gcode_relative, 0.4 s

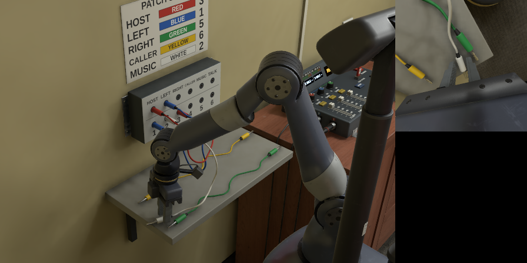R 420 261 23, 2 7 -100, -96 28 0, 25. Camera -412 912 953, 62 -58 -53, -68 -73 0

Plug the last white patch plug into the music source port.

G91 G1 X0.0 Y-0.6 Z-8.6 A0.0 B0.0 C-0.2 S24.6
